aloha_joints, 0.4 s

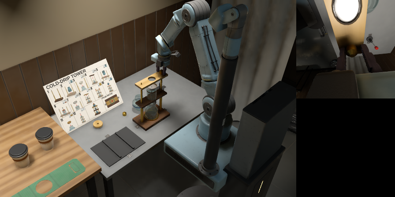R joints 9 26 -2 118 -9 42 -117, 486 -82 306, 0 0 -100, 100 7 0, 35. Torso joints 576. Base. Camera -513 946 1285, 57 -52 -63, -67 -74 0
[0.165, 0.449, -0.032, 2.057, -0.163, 0.737, -2.046, 0.49, 0.576, 0.000, 0.000, 0.000]

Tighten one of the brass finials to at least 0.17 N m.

[0.168, 0.451, -0.027, 2.053, -0.166, 0.741, -2.061, 0.00, 0.576, 0.000, 0.000, 0.000]
